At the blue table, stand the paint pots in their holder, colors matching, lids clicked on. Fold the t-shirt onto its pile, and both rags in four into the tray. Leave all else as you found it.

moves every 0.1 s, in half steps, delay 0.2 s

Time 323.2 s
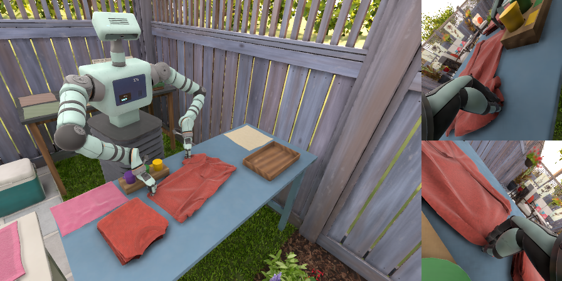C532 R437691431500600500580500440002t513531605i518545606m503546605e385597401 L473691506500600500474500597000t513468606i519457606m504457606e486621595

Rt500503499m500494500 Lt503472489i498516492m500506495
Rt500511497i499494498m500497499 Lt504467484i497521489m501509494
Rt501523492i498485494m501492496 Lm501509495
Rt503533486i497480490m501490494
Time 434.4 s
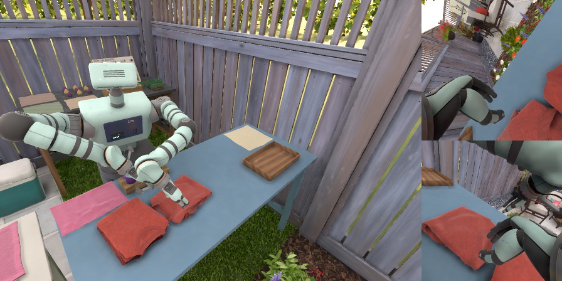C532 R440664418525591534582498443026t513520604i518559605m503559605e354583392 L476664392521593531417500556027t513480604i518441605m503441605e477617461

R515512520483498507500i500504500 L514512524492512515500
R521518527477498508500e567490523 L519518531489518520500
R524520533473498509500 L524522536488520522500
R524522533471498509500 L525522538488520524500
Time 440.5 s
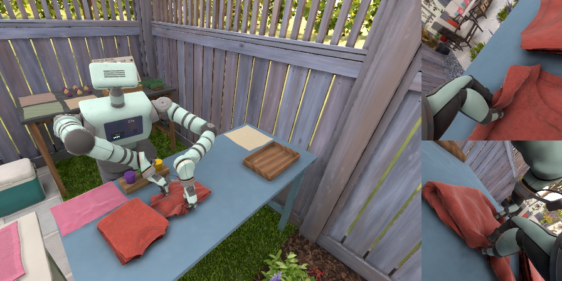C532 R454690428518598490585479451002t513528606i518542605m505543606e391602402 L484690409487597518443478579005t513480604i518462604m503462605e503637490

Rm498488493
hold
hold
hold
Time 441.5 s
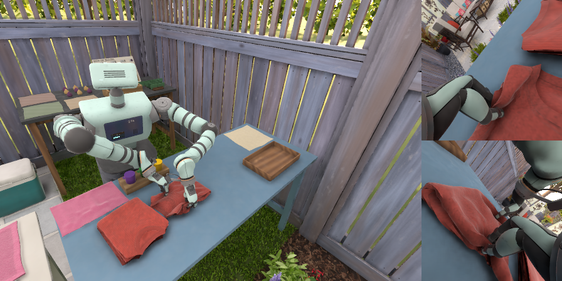C532 R454688428516598490585481451001t512529606i518542606m502543606e391599402 L484688410488598517443479579004t513479604i518462604m503462605e504636491

R501464506505500505500 L501464508493500495500
R501466506503500506500 L501468508493500495500
R503474504503500506500 L501474506495500497500
R500484502 L498482502498500498500
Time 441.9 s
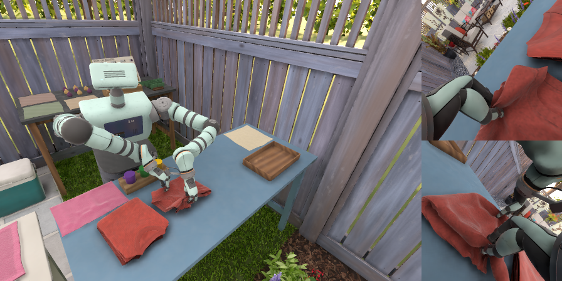C532 R455681429511599493586487450001t512529606i518542606m502543606e390591405 L485681411492599511442486580004t513479604i518462604m503462605e506633493

R498492500 L498490500
R498496500
hold
hold
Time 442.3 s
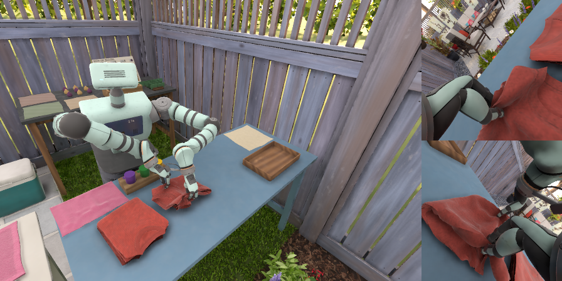C532 R455678430509599495586490450001t512529606i518542606m502543606e389588406 L485677411494599509442489581004t513479604i518462604m503462605e507631495

hold
hold
R496498501 L496498501
R494498499 L496498499
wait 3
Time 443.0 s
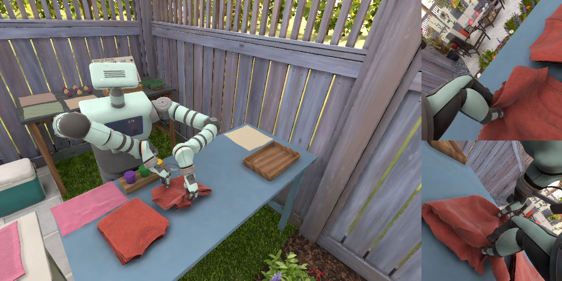C532 R455678430509599495586490450001t512529606i518542606m502543606e389588406 L485677411494599509442489580004t513479604i518462604m503462605e507631494

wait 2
R496506501
R494516501497500496500
R490528502495500493500
R488536502497500492500
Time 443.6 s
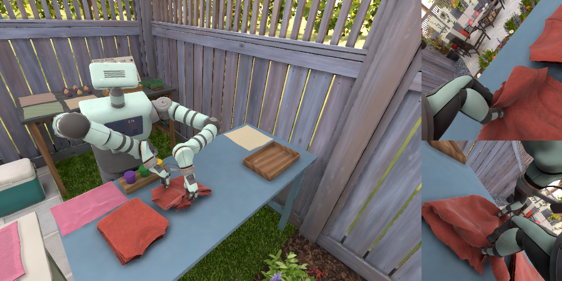C532 R455678429509599495586490450001t512529606i518543606m502543606e389589405 L485677411494599509442489581004t513479604i518462604m503462605e507631494

R488532502497500494500e509532492
R492520503497500494500
R494508503
hold
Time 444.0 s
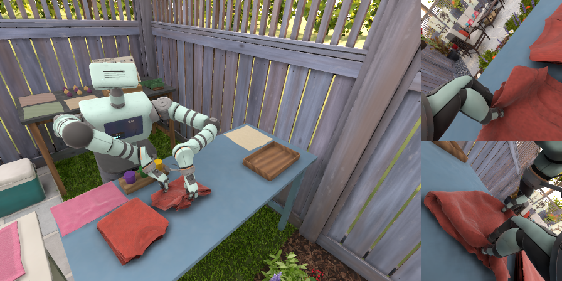C532 R453686429513599492585484450001t512529606i518543606m502543606e391595404 L485678411494599509442489580004t513479604i518462604m503462605e507631494

hold
hold
Rt504531485i498482491m502491495
Rt502512495i500499498m501505499
Rt500489499i500519501m500518501
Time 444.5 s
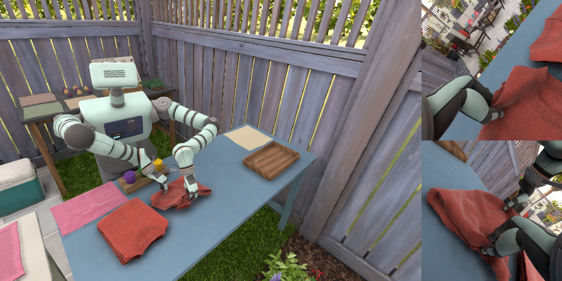C532 R453687430515598491585483451001t512529606i518543606m502543606e391597403 L485678411494599509442489580004t513479604i518462604m503462605e507631494

Rt500479499i500525500m500525500
Rt500475499i499522499m502522499
Rt500485499i499514498m501513498
Rt500494500i500506499m501505499
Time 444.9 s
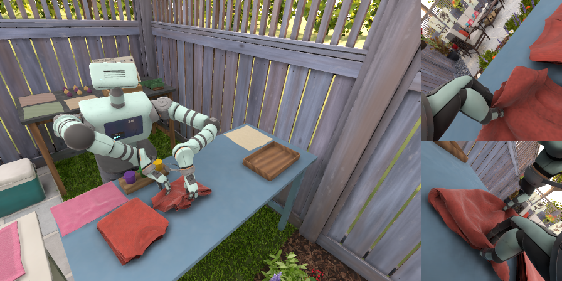C532 R453687430515598491585483451031t513518605i518561607m502562606e391597403 L485677411494599509442489580004t513479604i518462604m503462605e507631494

Rt500499500i500502500m500501500
hold
Rt500501500
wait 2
R499496504
R501494506
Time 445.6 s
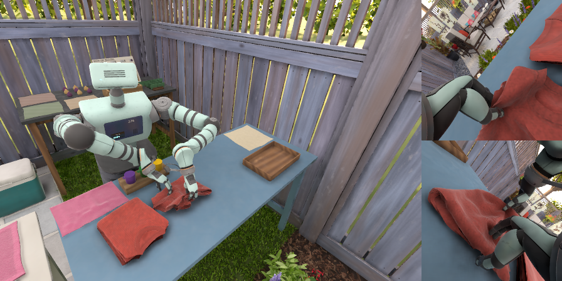C532 R453687430515598491585483451048t513509604i517570605m503570605e391597403 L485677411494599509442489580004t513479604i518462604m503462605e507631494

R502492510500500498500
R503492516497500496500
R505496517497500496500
R507500515
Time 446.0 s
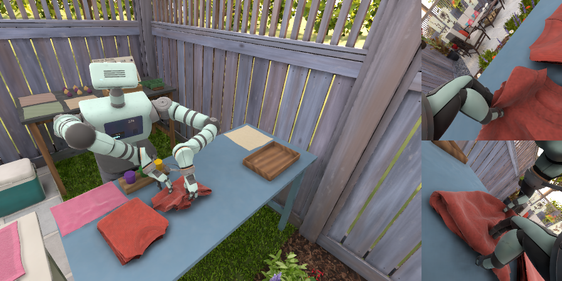C532 R453686431516598491585482451048t513509604i517570605m503570605e392597404 L485677411494599509442489580004t513479604i518462604m503462605e507631494

R506502511500500498500
R503502508
R501500504500500498500
hold
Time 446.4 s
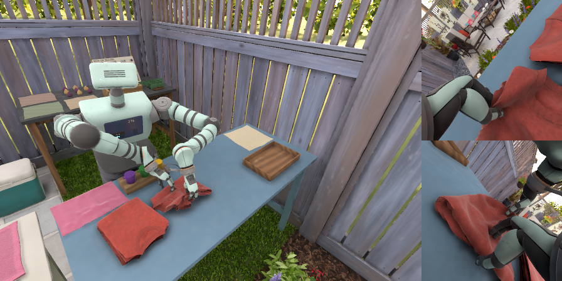C532 R455687434517598490585480451048t513509604i517570605m503570605e394598406 L485677411494599509442489580004t513479604i518462604m503462605e507631494

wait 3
R498498500500498500500
R498500500500496500500
R498504502500494500500
R498508502500492500500
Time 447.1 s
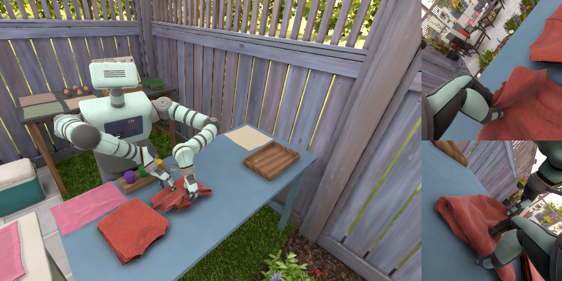C532 R456687434518598490585480451048t513509604i517570605m503570605e395599406 L485677411494599509442489581004t513479604i518462604m503462605e507631494

R498508502500490500500
R499508504500490500500
R498506502500492498500
R498504502
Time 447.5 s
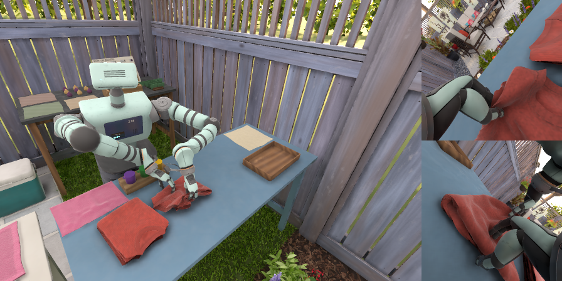C532 R456689434518598491588480456048t513509604i517570605m503570605e394601405 L485677411494599509442489581004t513479604i518462604m503462605e507631494

R498500502500498500500
hold
Ri501500500
hold
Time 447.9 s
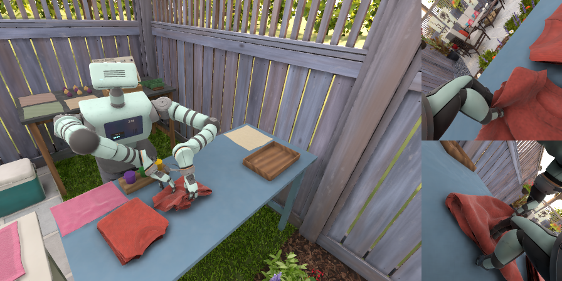C532 R456690435519598492589479460048t512509604i517570605m503570605e394602404 L485677411494599509442489581004t513479604i518462604m503462605e507631494

hold
Ri500499500
Rt500504500i500496500m500496500
Rt500505500i500495500m500495500
R500500500i500495500m500495500
R502500498t500504500i500495500m500495500
Rt500504500i500495500m500495500
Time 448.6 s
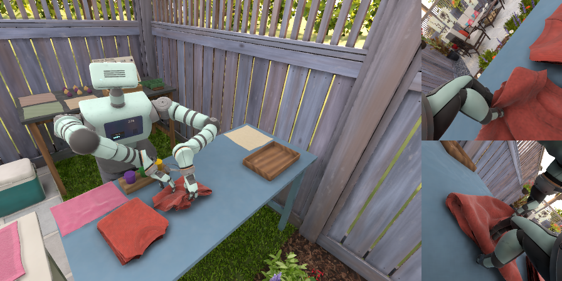C532 R456690435519598492589479460042t512512604i518567605m503567605e394602404 L485678411494599509442489581004t513479604i518462604m503462605e507631494

R500500500t500504500i500495500m500495500e502500502
R500500500t500504500i500495500m500495500e502500502
R500500500t500504500i500494500m500495500e502500502
R500500498t500504500i500494500m500495500
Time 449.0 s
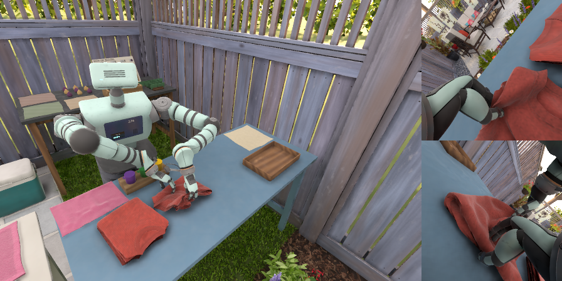C532 R457690434519598491589479460034t513516604i518564606m503563605e394602404 L485678411494599509442489580004t513479604i518462604m503462605e507631494

R500500498t500504500i500494500m500495500
R500500500t500504500i500493500m500495500
R500502500t500504500i500493499m500495500
R500502498t500504500i500492499m500495500
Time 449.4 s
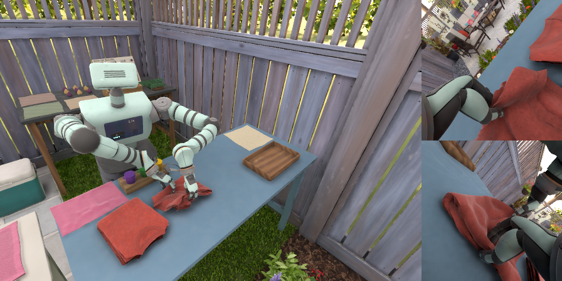C532 R458690434519598491589479460026t513520604i518559606m503559605e394601404 L485677411494599509442489581004t513479604i518462604m503462605e507631494

R500502498t500504500i500492499m500494500
R500504500t500504500
R500504500t500505500i499498500m500494500
Rt500505500m500499500
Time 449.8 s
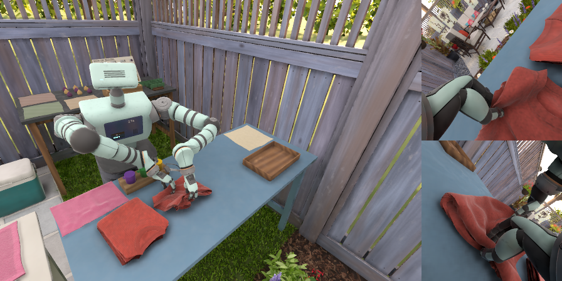C532 R458690433520598491589479460018t513524605i518555606m503555606e394602404 L485677411494599509442489580004t513479604i518462604m503462605e507631494

Rt500506499i500499499
Rt499506499
Rt499506500
hold
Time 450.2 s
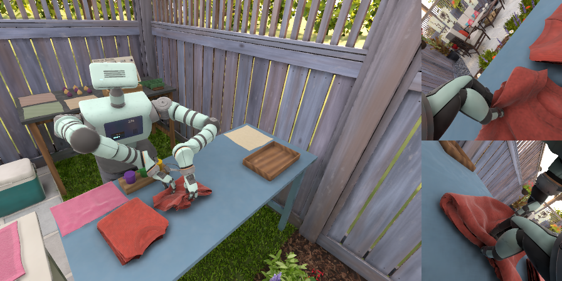C532 R459690433520598491589478460014t513528605i518554606m503555606e394602405 L485677411494599509442489580004t513479604i518462604m503462605e507631494

R498504500t500505500i500499500
Rt500507500
Rt500508499
Rt500509499
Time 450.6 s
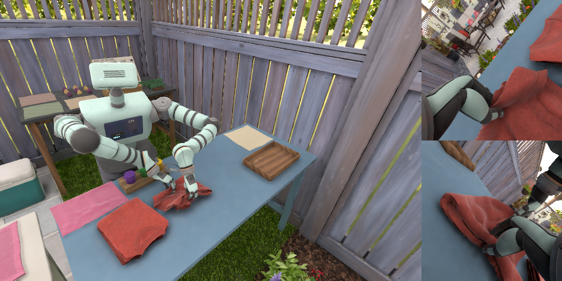C532 R459690433520598491589479460011t513531605i518555606m503555605e394602405 L485677411494599509442489581004t513479604i518462604m503462605e507631494

Rt500512496i499493498m500496499
Rt502522491i499485495m500491497
Rt503530485i499479492m500488496
Rt503529485
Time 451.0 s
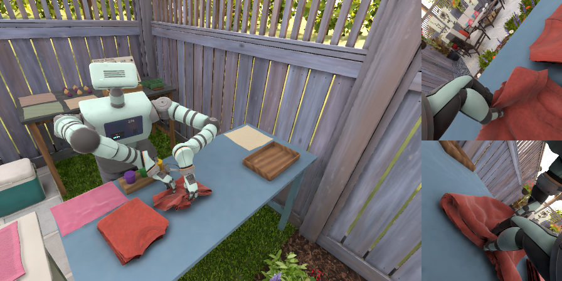C532 R459690433519598491589479460005t513537605i518555606m503555605e394602405 L485677411494599509442489580004t513479604i518462604m503462605e507631494

hold
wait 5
R496500501500500502500
R496496501503500504500
R498490500503500506500
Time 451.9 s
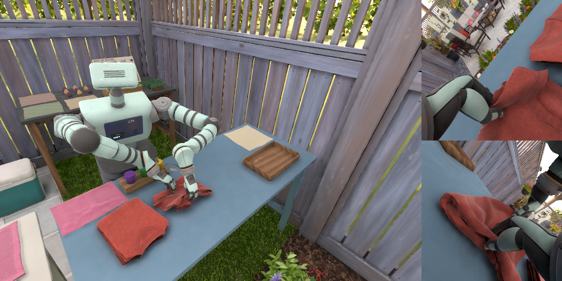C532 R459690433520598491589479460003t513537605i519553605m503553605e394602405 L485677411494599509442489581004t513479604i518462604m503462605e507631494

R498482500503500506500
R496478501503502506500m501490496
R494476503503502506500
R496474503
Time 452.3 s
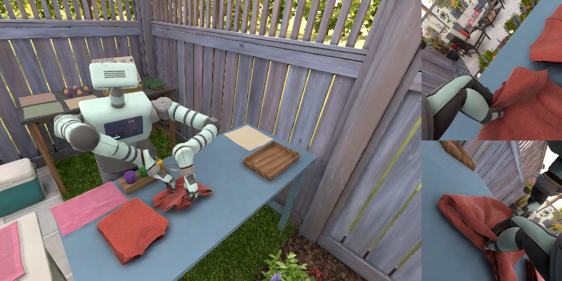C532 R459688433516598493590482460003t513537605i519553605m503553605e394599405 L485678411494599509442489580004t513479604i518462604m503462605e507631494

R496474501501502504500
R496474501501502506500e495472509
R496474503503502504500e495472509
R496476503503502504500
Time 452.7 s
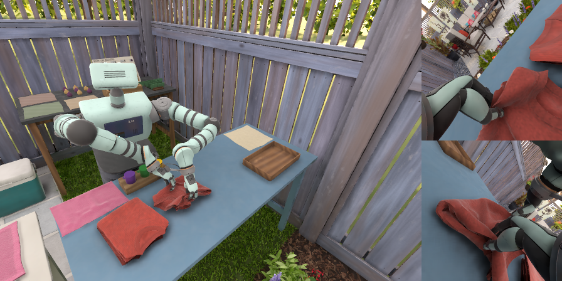C532 R458684433513599494590486458003t513537605i519552605m503553605e392594406 L485677411494599509442489581004t513479604i518462604m503462605e507631494

R496478503
R496482501500502502500
R496488501500502502500
R498492500500500502500
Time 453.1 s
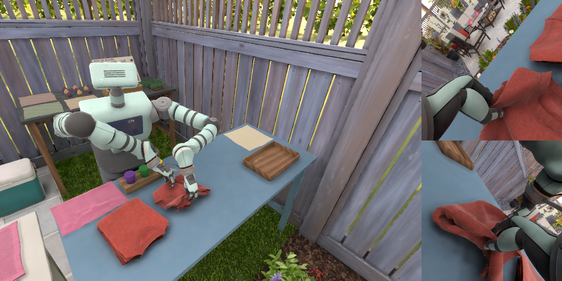C532 R458679434510599495590489457003t513537605i519552605m503553605e391588408 L485677411494599509442489581004t513479604i518462604m503462605e507631494

hold
hold
hold
R498490502 L498490502
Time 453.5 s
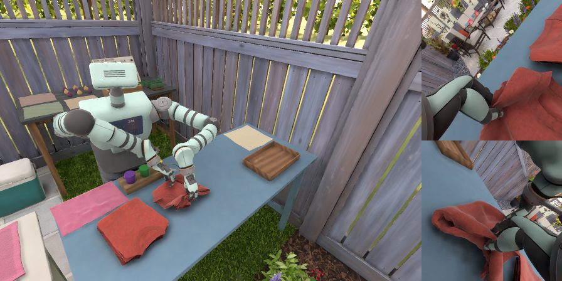C532 R458678433508600495589490456003t513537605i519552605m503553605e391586409 L485677411494599509442489580004t513479604i518462604m503462605e507631494

R499482504 L499482504500500498500
R501472506 L499468506
R501464508 L501458508
R503456508500500498500 L501452508
R503454508 L501452508
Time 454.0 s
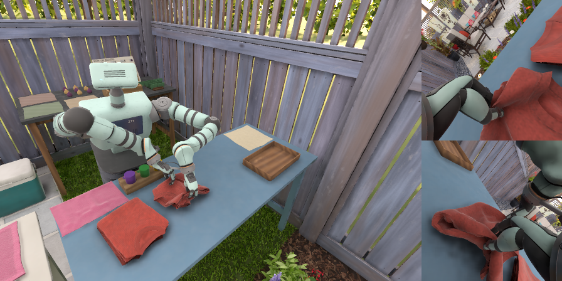C532 R458675434508600496589490456003t513537605i519552605m503553605e390584410 L486674412494599508442490580004t513479604i518462604m503462605e507629495

R501454506 L501450508
R498454502e484470511 L499450506
R494454499500496500500e476472504 L497450505500498500500
R489456496500490498500e468476493 L492450503500494500500
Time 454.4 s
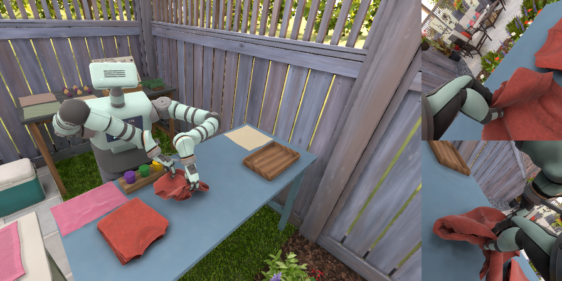C532 R459665435509599495589490456003t513537605i519552605m503553605e388577412 L486664413494599508442490580004t513478604i518462604m503462605e508623496

R484456489500488498500e461480486 L490452500500492500500
R479456483500486500500 L486454498500490500500
R477462484500486500500 L486458498500490500500
R477464484500486500500 L487460496502490500500
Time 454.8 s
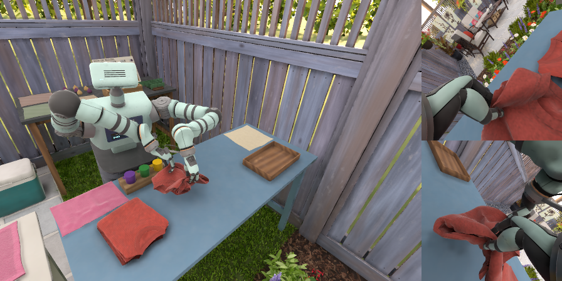C532 R458656434510599496592489461003t513537605i519552605m503553605e381571412 L486654414494599508439490578004t513478604i518462604m503462605e508616495

R482472489500490500500 L489470498502492500500
R489482494500494500500 L492480499
R493490497 L496488501
R498496500
